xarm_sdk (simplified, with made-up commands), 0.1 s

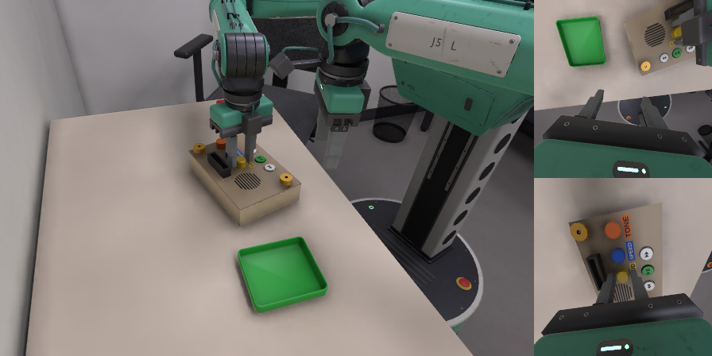R 593 -109 69, 1 1 -100, -100 -2 -1, 29. L 527 52 171, 0 0 -100, -51 -86 0, 70. Base. Camera 902 397 506, -46 -62 -63, -83 56 6
right.set_servo_cartesian([592.7, -108.9, 69.4, -179.4, 0.3, -89.0])
right.set_gripper_position(221)
left.set_servo_cartesian([526.8, 52.4, 170.8, 179.9, 0.1, -30.5])
left.set_gripper_position(540)
base.move(0.0, 0.0, 0.0)

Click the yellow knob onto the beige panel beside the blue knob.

right.set_servo_cartesian([592.6, -109.6, 90.2, -179.5, 0.3, -89.0])
left.set_servo_cartesian([526.8, 52.4, 170.6, 179.9, 0.1, -30.5])
base.move(0.0, -0.1, 0.0)
